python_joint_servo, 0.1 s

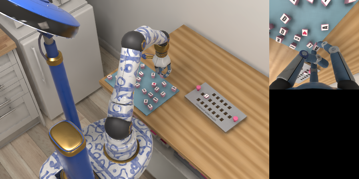R joints -32 38 -10 94 8 48 14, 512 214 80, 0 0 -100, 100 10 0, 29, tips 0 29 102, 16 10 151, -18 9 151. Torso joints 581. Base. Camera -415 -717 1513, 40 50 -76, 75 -66 -5
arm.servo_j([-0.561, 0.672, -0.168, 1.647, 0.142, 0.837, 0.237])
arm.gripper.move(0.029)
arm.move_thumb(0.000, 0.029, 0.102)
arm.move_index(0.016, 0.010, 0.151)
arm.move_middle(-0.018, 0.009, 0.151)
torso.move(0.581)
base.move(0.000, 0.000, 0.000)

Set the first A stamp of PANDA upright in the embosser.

arm.servo_j([-0.418, 0.638, -0.108, 1.695, 0.087, 0.817, -0.078])
arm.gripper.move(0.014)
arm.move_thumb(0.000, 0.028, 0.102)
arm.move_index(0.008, 0.009, 0.148)
arm.move_middle(-0.010, 0.009, 0.149)
